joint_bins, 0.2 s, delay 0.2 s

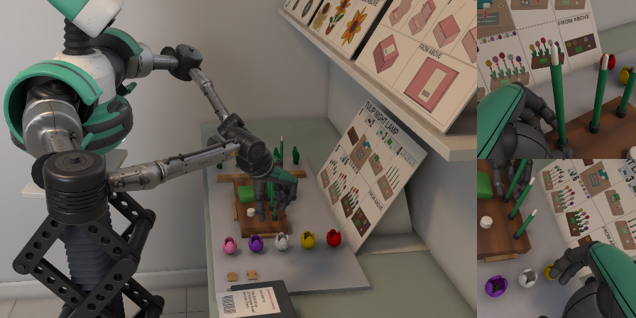R joints 75 67 -77 111 89 -52 -12, 472 -188 155, 0 0 -100, 62 79 0, 47, tips 15 16 125, 24 77 125, 6 78 126, -10 40 66, -21 39 59. L joints 77 57 -104 115 22 -29 104, 472 68 68, 4 -54 -84, -100 5 -8, 12, tips 15 -28 124, 15 -65 125, 7 -44 68, -10 -40 61, -22 -39 55. Torso joints 319. Base. Camera 456 -1187 723, -5 91 -40, 100 4 -2

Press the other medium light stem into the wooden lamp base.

128 128 128 128 128 128 128 125 128 128 128 128 128 128 128 128 128 128 128 128 128 128 128 132 132 127 131 133 128 125 34 128 128 128 128 128 128 129 128 129 128 128 129 129 128 129 128 128 128 128
